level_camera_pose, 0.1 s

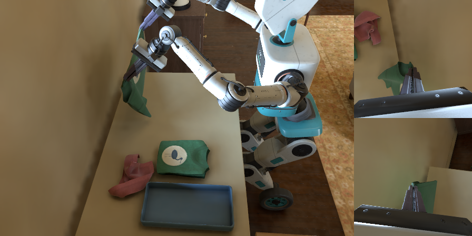R -200 692 1304, -70 72 6, 71 70 -6, 4. L -227 690 906, -70 71 5, -71 -71 5, 3. Base. Camera 1790, -3 72 70, 100 5 0
R450673576430572506571570494004 L443672476430571505429429505003 B500500500

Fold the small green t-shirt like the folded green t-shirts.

R446678576430571506571570494001 L439677477430571505429429505000
